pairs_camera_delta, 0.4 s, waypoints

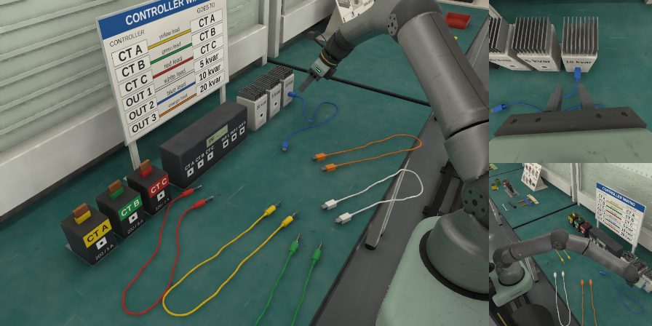R 202 -262 1260, -47 51 72, 47 -55 69, 30. Base. Camera 684, 0 -78 -62

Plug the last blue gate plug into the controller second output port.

position x=-9 y=+23 z=-53 rotation rx=-0.1 ry=-20.7 rz=-16.6 | base forward=+0 left=+0 turn_left=+0.0
